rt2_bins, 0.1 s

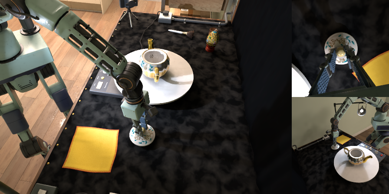R 592 326 63, 12 8 -99, 49 -87 -1, 26. Camera 964 81 782, -53 37 -76, 57 82 1

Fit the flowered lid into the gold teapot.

0 126 130 145 128 128 128 255
